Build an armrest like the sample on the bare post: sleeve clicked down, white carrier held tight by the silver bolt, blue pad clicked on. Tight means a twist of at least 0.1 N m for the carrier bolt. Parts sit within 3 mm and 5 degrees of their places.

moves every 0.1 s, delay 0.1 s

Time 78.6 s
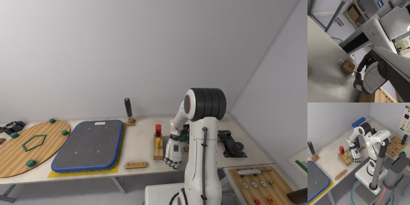C538 R531701333475597498506500400000t524552655i527576657m509563593r486559583l469558575e538550313

hold
R502499499500500501500
R504498499
R505498499
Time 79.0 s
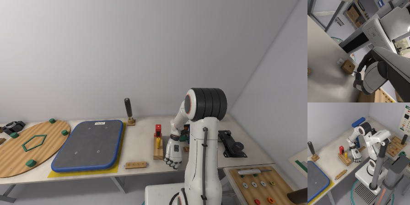C538 R531701333474597499506500400000t524552655i527576657m509563593r486559583l469558575e539550313

R504499499
R503499500
R502498500
R502498500500500499500t500504498i500498499r500501499
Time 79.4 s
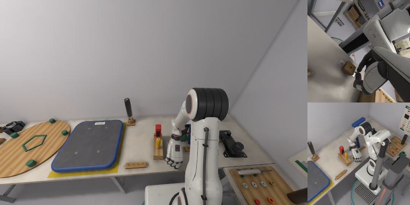C538 R533700333474596499506500400000t524552655i527576657m509563593r486559583l469558575e540550312

R502498499500500498500
R502498499500500497500
R502497499t500503499
R501498500500500498500i500498499m500500501r500499501l500500501
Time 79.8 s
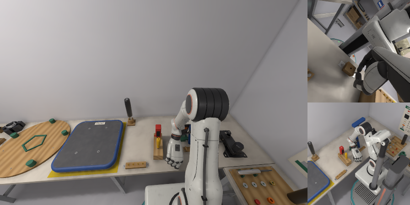C538 R534700333476597499506500400000t524552654i526577657m509563593r486560583l470558575e539549312

R501498500500500498500m500500502r500499502
Rt500502499m500499503l501499502
Rr500500502
hold
hold
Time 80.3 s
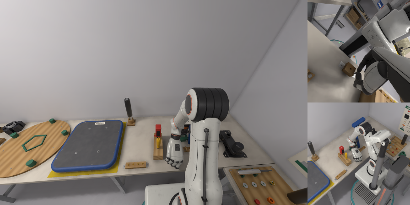C538 R534699333479598498506500400000t524553654i526577657m509562596r486559585l470557577e539549311

R501499499501500498500
R501499499501500497500
R500499499501500495500
R501499500500500494500
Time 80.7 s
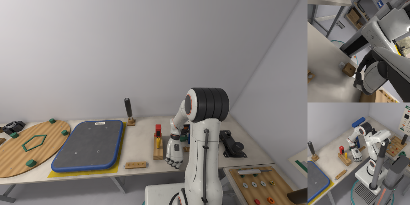C538 R534699333481598499506501400000t524553654i526577657m509562596r486559586l470557577e538549311

R501499500500499494500
R501500500500500495500
R501500499500500497500
R500499499501500498500
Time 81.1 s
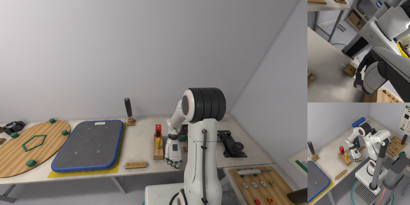C538 R535699333490600499506500400000t524553654i526577657m509562596r486559586l470557577e536548310

R499499499
R498498499
R497496499
R497494499
